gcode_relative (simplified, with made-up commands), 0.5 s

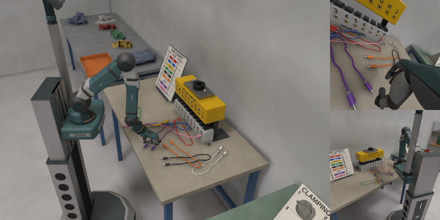R 430 44 886, -3 15 -99, 99 -15 -5, 16, tips 17 25 107, 17 69 108, 6 44 74. Base. Camera 516 -1315 2060, 0 83 -56, 100 0 -1

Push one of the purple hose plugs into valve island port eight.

G91 G1 X3.1 Y21.4 Z-33.4 A7.7 B-3.6 C-7.2 S15.5
